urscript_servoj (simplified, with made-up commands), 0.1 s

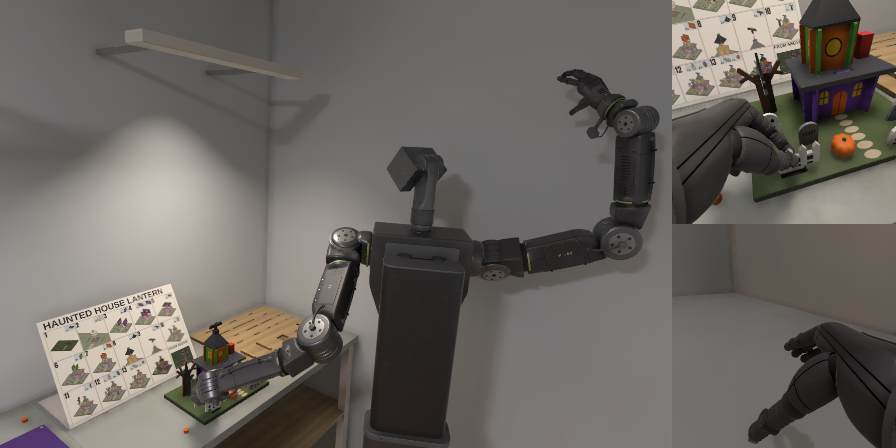R joints 38 109 58 85 128 -60 -17, 126 -361 960, 96 28 -6, -8 45 89, 81, tips 13 -10 103, 18 89 104, 3 90 105, -11 90 102, -24 88 86. L joints -59 0 70 74 119 -53 -48, -97 546 53, 51 -18 -84, -39 -92 -4, 0, tips 13 -35 105, 13 -47 106, 6 -37 56, -8 -34 50, -18 -34 45. Torso joints 854. Base. Camera -1123 108 818, 97 11 -21, 12 -99 6
right: servoj([0.6628, 1.9045, 1.0189, 1.4804, 2.2361, -1.0463, -0.2919])
right: rq_move(0)
right: set_thumb([0.013, -0.010, 0.103])
right: set_index([0.018, 0.089, 0.104])
right: set_middle([0.003, 0.090, 0.105])
right: set_ring([-0.011, 0.090, 0.102])
right: set_little([-0.024, 0.088, 0.086])
left: servoj([-1.0263, -0.0004, 1.2232, 1.2913, 2.0819, -0.9232, -0.8326])
left: rq_move(255)
left: set_thumb([0.013, -0.035, 0.105])
left: set_index([0.013, -0.047, 0.106])
left: set_middle([0.006, -0.037, 0.056])
left: set_ring([-0.008, -0.034, 0.050])
left: set_little([-0.018, -0.034, 0.045])
set_torso([0.854])
set_base([0.000, 0.000, 0.0000])

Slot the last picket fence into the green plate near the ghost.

left: servoj([-1.0215, -0.0027, 1.2248, 1.2897, 2.0823, -0.9205, -0.8357])
left: set_thumb([0.014, -0.043, 0.102])
left: set_index([0.014, -0.039, 0.103])
left: set_ring([-0.008, -0.035, 0.049])
set_base([0.000, 0.000, 0.0001])
